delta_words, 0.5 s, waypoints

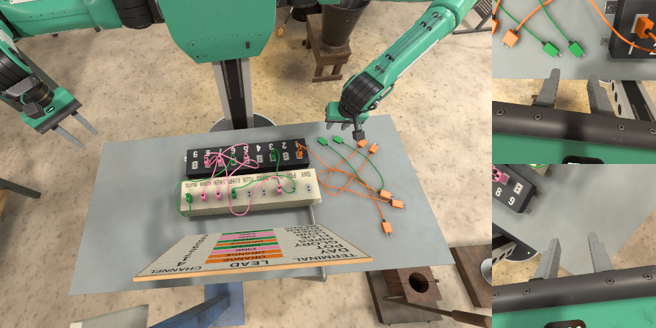R -474 494 340, 20 97 -16, -66 1 -76, 38. L 261 652 450, 2 98 20, -99 -1 11, 38. Camera 818, -6 90 44, 100 7 0

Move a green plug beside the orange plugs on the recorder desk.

R right 0 L right 17 down 32 away 16 tipaway 15 ccw 27 tipleft 2
